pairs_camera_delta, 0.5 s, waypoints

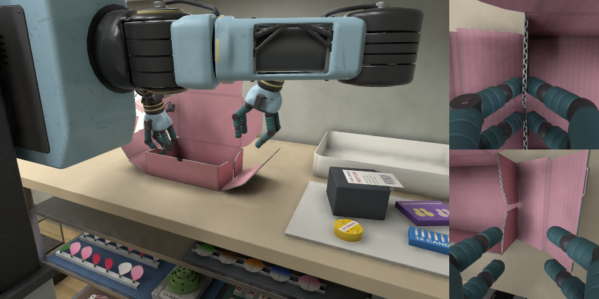R 70 -36 782, -26 83 49, 86 43 -28, 41, tips 18 -28 131, 19 29 132, -19 28 131, -19 -28 131. L -194 1 970, 9 86 50, 89 16 -43, 0, tips 19 6 131, 19 -6 131, -19 -6 128, -19 8 129. Base. Camera 1223, 1 -95 -33

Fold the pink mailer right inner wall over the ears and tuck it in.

R: position x=+86 y=+51 z=-7 rotation rx=+12.9 ry=-8.7 rz=+19.8 grip=-5 thumb thumb_x=+0 thumb_y=+2 thumb_z=+0 index index_x=+0 index_y=-3 index_z=+0 middle middle_x=+0 middle_y=-2 middle_z=+0 ring ring_x=+0 ring_y=+1 ring_z=+0 | L: position x=-1 y=+4 z=+1 rotation rx=-0.7 ry=-0.2 rz=+0.4 thumb thumb_x=-1 thumb_y=-23 thumb_z=-13 index index_x=+0 index_y=+37 index_z=-30 middle middle_x=+0 middle_y=+13 middle_z=-7 ring ring_x=+0 ring_y=-11 ring_z=-5 | base forward=+0 left=+0 turn_left=+0.0
